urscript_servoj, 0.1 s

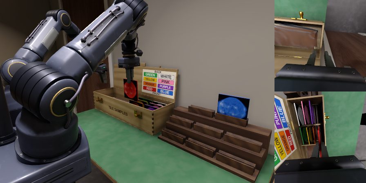R joints -17 57 30 65 -42 80 -38, 526 54 243, 0 0 -100, -100 0 0, 6. L joints 3 42 -30 72 7 51 -28, 585 414 187, 21 0 -98, 0 100 0, 28. Torso joints 572. Base. Camera -38 -610 412, 66 71 -25, 73 -68 -3
servoj([-0.2962, 0.9958, 0.5217, 1.1402, -0.7281, 1.3878, -0.6713]) # right
rq_move(240) # right
servoj([0.0456, 0.7334, -0.5188, 1.2528, 0.1308, 0.8843, -0.4891]) # left
rq_move(190) # left
set_torso([0.572])
set_base([0.000, 0.000, 0.0000])

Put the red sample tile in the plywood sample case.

servoj([-0.2724, 1.0252, 0.5350, 1.1703, -0.7618, 1.3457, -0.6492]) # right
rq_move(246) # right
set_base([0.000, 0.000, -0.0002])
